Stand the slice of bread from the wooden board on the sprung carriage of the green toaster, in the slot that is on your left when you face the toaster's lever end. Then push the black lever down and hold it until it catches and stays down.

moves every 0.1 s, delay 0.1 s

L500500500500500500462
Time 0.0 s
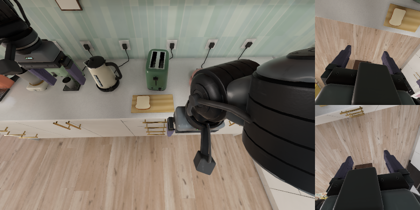C562 R523584272500600500600500504094e592493236 L421572311500600500600500504094e400503239

L505505503501500500500
L512513509502500500500
L520522514503500500500
L526529518504500500500
L529533520505500500500
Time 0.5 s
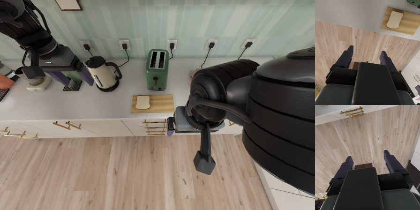C562 R523584272500600500600500504094e592493236 L429582317499600504600500504067e400507245

L530534522506500500500
L531535522506500500500e504520526
L530536523506500499500e505523527
L529537524507500499500e506526528
L528537523507500500500e509527527
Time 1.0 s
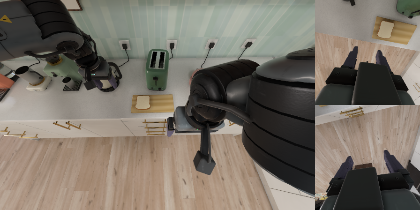C562 R523584272500600500600500504094e592493236 L444600329499599513600500505056e402516257

L528537523507500500500e511530528
L527538524507500500500
L526538525507500500500e514530524
L525539525508501500500e514532522
L523540524508500500500e517528519
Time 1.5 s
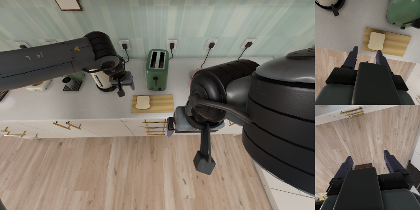C562 R523584272500600500600500504094e592493236 L460623343499596527600500504056e411535274

L522540525509500500500
L520540526509500500500e517533516
L517541526509500500500e512544515
L514542526510500500500e511543512
L511542525511501501500
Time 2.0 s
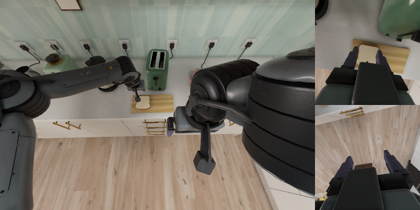C562 R523584272500600500600500504094e592493236 L470643356499591540600500505056e419551282

L507536522510501501500
L503529518508500500500
L500518512505500500500
L499507505
hold
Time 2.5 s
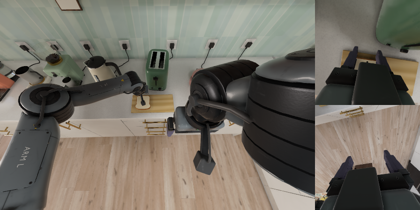C562 R523584272500600500600500504094e592493236 L472659366498585552600500504056e424566285

hold
L500501500
L500508501501500500500
L500515500
L501515496
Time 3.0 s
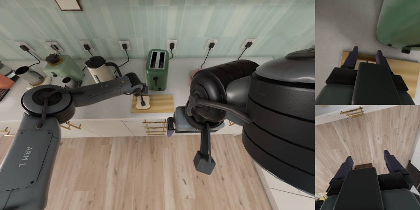C562 R523584272500600500600500504094e592493236 L472663366498585553600500504056e425568285

L501511492501501500500
L500506486
L499502481500500500500e486503497
L500500478e483507496
L501501477
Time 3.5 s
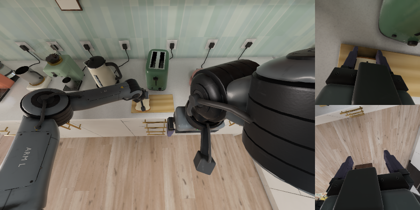C562 R523583272500600500600500504094e592493236 L473665357498584554600500503056e419570284

L501501477
L501500478
L500500478
L500501477
L500501479
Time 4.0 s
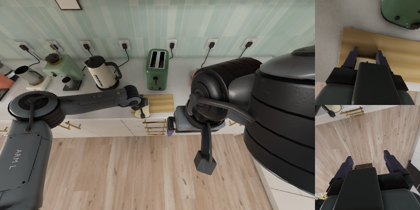C562 R523583272500600500600500504094e592493236 L473665346498584554600500503056e414570282

L501500483e497497499
L501500491
hold
hold
hold
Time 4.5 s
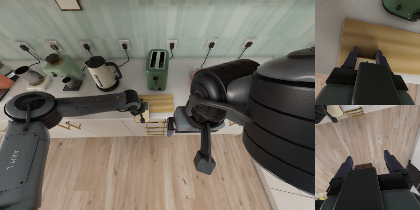C562 R523584272500600500600500504094e592493236 L473666340498584554600500503056e412570281

L500492498500499497500
L501483495500499493500
L501480490500499488500
L503481485501498484500
L504484479501498482500e462500480
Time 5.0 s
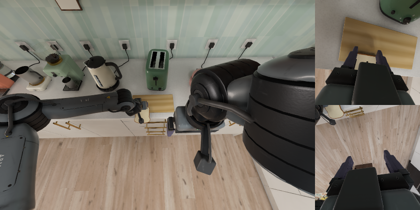C562 R523583272500600500600500504094e592493236 L474658336511583555598483506056e401569276

L505489474501499481500e462504476
L505492470501499481500e461511473
L505496467501499481500e463514471
L506498467502499481500
L506501466501498481500
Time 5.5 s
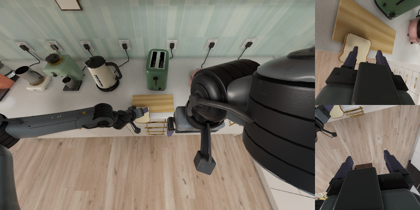C562 R523584272500600500600500504094e592493236 L477654321536574557587452507056e384572265

L505504466501498481500
L505507469501499481500
L504509472501499481500e484522472
L504511475502499481500
L504513479502498481500
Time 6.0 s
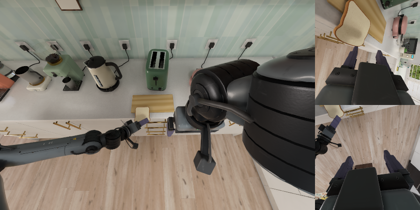C562 R523584272500600500600500504094e592493236 L480657302559553561562422508056e371587245

L504515483501498481500
L503516488502499481500
L503516491502499481500
L504515496501498481500
L505514500501498481500e515527502
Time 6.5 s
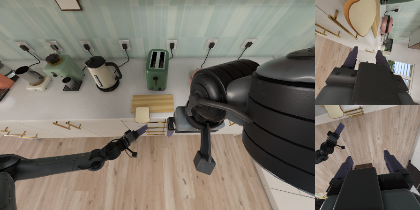C562 R523584272500600500600500504094e592493236 L482665296572527564529405508056e373602239

L505513504502498482500
L506511506501499484500
L510508511500499490500
L514505516
L517503518
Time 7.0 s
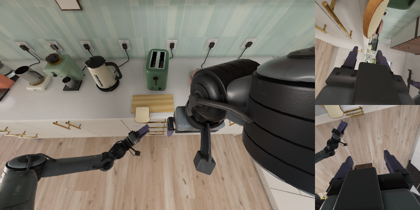C562 R523584272500600500600500504094e592493236 L486670300575509566506400506056e380612241

L515502516
L509501510
hold
hold
hold
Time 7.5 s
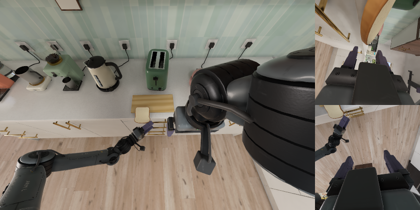C562 R523584272500600500600500504094e592493236 L492671306575509566506400506056e386615245

L499496501501502500460
L499494503501504500500e497491506
L499496502
hold
hold
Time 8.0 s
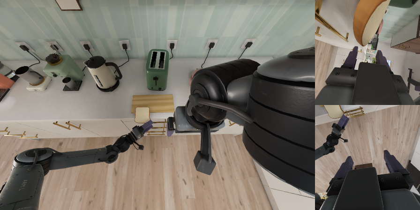C562 R523583272500600500600500504094e592493236 L491669307577509563507400505046e385613246

L500500500
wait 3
L500500500500500500497
hold
L500500500500500500496
hold
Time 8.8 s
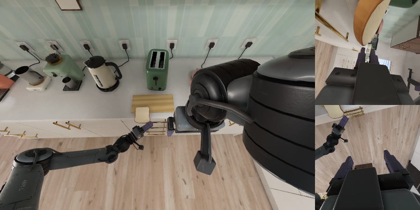C562 R523583272500600500600500504094e592493236 L491669307577509563507400505016e385613246

hold
L500500500500500500497
hold
hold
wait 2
L500493501501501508497
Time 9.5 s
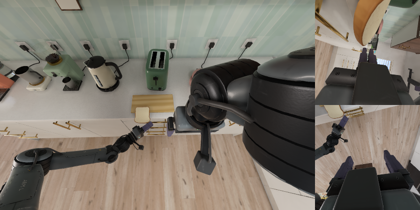C562 R523583272500600500600500504094e592493236 L491669307577509563507400505008e385613246

L501486502502501516500
L500482504503500519508
L501483505503501519500
L502482507502501519500e495473512
L503481509502500519500e498473514
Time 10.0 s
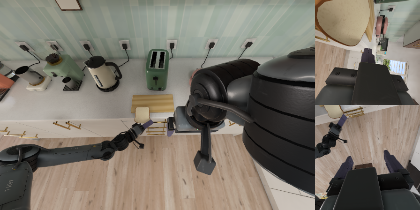C562 R523583272500600500600500504094e592493236 L492661309572529563536407501006e379599250

L503481511503500518500e501475515
L502480512502501518500
L496474513502501516500
L488467514502500513500
L481462514501500511500
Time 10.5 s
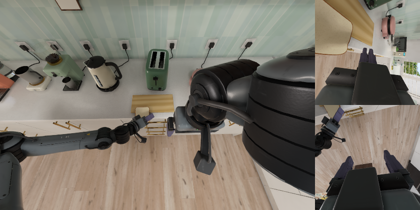C562 R523584272500600500600500504094e592493236 L492650314561547564563422497006e379588256

L479457516501500511500e490459498
L479455520501500512500e496457501
L480455523501501513500e500459503
L482457525501501513500e505462505
L485457529501500513500e511464509
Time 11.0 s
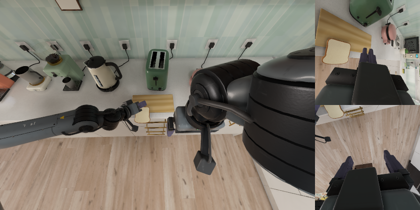C562 R523584272500600500600500504094e592493236 L479624326548558566580441494006e376562256

L489459533501500514500e519463514
L492462537502500515500
L496466540502500516500
L501469544502500516500
L506474547502500515500e543474523
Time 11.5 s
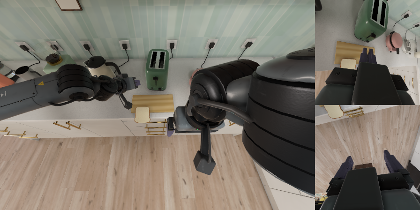C562 R523584272500600500600500504094e592493236 L474603346530567568594466493006e390545265

L509480549502500515500e548477523
L512486550502500515500e553483523
L516491550502500514500e557491522
L519496550502500512500e560497519
L520500550502500510500e564503517
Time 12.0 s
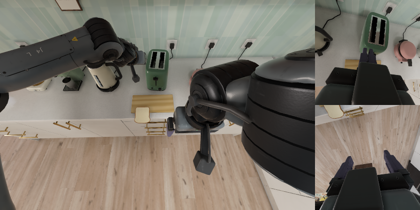C562 R523584272500600500600500504094e592493236 L479595370513571569599490492006e413538276

L521502549501500506500
L522506546
L518507537e557520506
L514507527e549519501
L509506520
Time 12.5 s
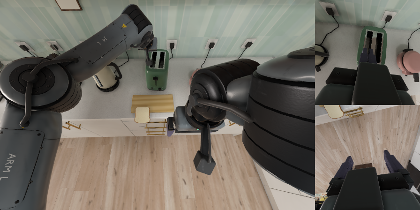C562 R523584272500600500600500504094e592493236 L490596397506571570600500492006e452546283

L507504514
L505501507
hold
L499500501501500500500
hold
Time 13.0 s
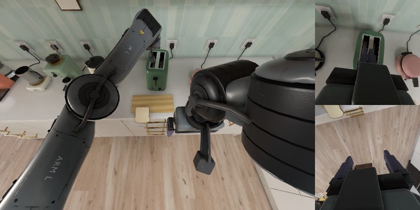C562 R523584272500600500600500504094e592493236 L492597402506571570600500492006e464553282

hold
L496502492499500498540
L490500481499500496540
L485496473500500494540e427486504
L485499466500500493540e428499500
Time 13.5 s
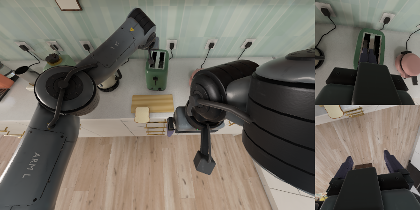C562 R523584272500600500600500504094e592493236 L489597396508571570600496492006e441547284

L483502459499499491540
L480504454499499490529
L479509451499500490500
L481514451499500489500e442511481
L482517452498499489500
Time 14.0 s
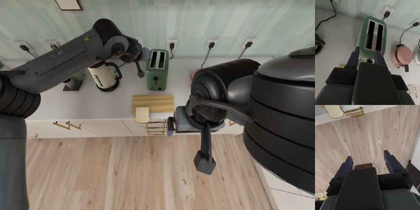C562 R523583272500600500600500504094e592493236 L480599372520568570597479493050e404550276

L482520452498499489500
L483522453498499489500
L484524454498500489500e457519469
L485526455499500489500e460521467
L485528456499499489500e463524466
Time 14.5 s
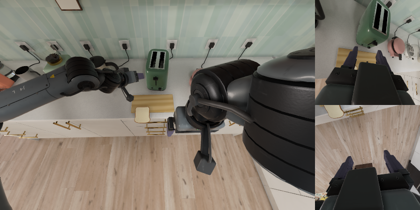C562 R523583272500600500600500504094e592493236 L472609349531565570592461495056e384559264

L487530458499499488500e467523462
L487532459498499488500
L488534460498499487500
L489534462499500486500
L489537463499500486500
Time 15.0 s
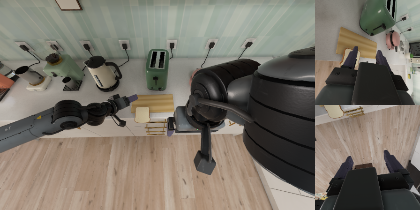C562 R523583272500600500600500504094e592493236 L464628323545557569579439499056e364575237

L490538466499499485500
L492539470499498483500
L493540474499498482500
L494538480499498481500e500517491
L495536485499498481500e505519501
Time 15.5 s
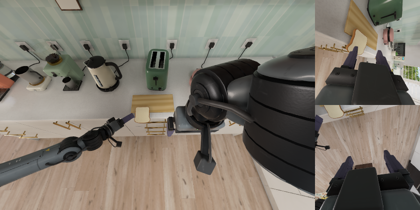C562 R523583272500600500600500504094e592493236 L459649306558542570556417502056e361585224

L497531491500499482500
L499528496499499482500
L501524500498498481500
L502520503499498481500
L503516506499498484500
